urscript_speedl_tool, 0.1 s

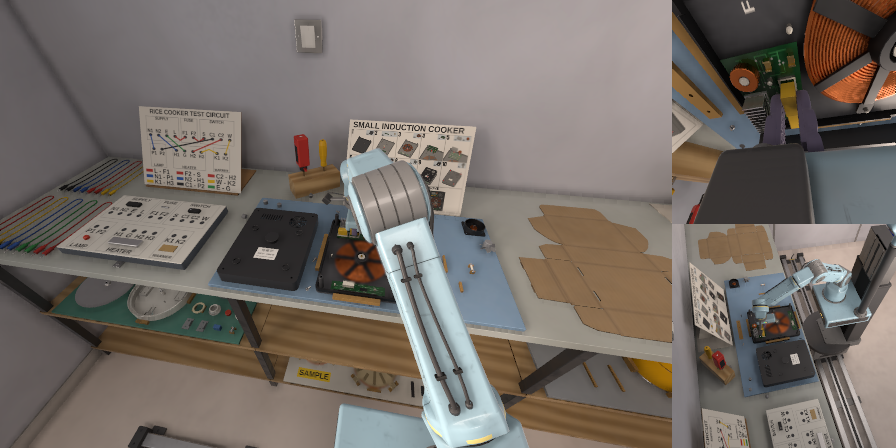R 59 544 590, 0 100 0, -16 0 -99, 13. Base. Camera 599, 0 67 74, 100 0 0

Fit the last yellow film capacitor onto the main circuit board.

speedl(in_tool([-0.003, 0.001, 0.018, 0.00, 0.00, 0.00]), a=5)
rq_move(255)
set_base([0.000, 0.000, 0.00])
